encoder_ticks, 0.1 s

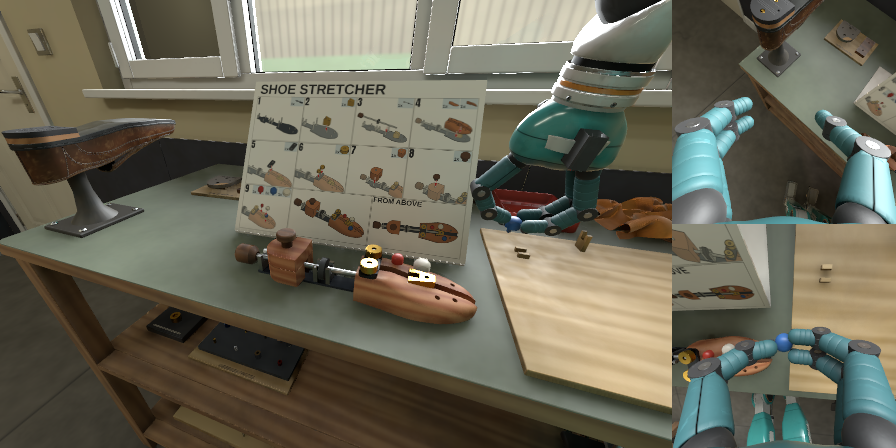R joints 111 77 -113 119 -101 54 -1, 462 -271 99, 23 -1 -97, -36 -93 -7, 10, tips 0 -15 130, 12 12 131, -12 11 130. L joints 60 87 -31 126 -117 84 -21, 507 349 260, 60 16 -78, 26 -97 0, 69, tips 0 44 145, 12 -43 147, -12 -43 147. Torso joints 459. Base. Head -7 28. Camera 197 -11 254, 88 -11 -46, -12 -99 0
3314,2927,757,3402,902,2658,2041,10,0,-15,130,12,12,131,-12,11,130,2729,3038,1695,3480,714,3008,1811,69,0,44,145,12,-43,147,-12,-43,147,459,0,0,2048,1969,2361

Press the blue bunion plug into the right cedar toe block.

3313,2852,780,3363,1011,2688,1908,0,0,-11,128,12,7,128,-12,8,128,2728,3037,1694,3479,713,3007,1811,70,0,44,145,12,-43,147,-12,-43,147,459,0,0,2048,1970,2361
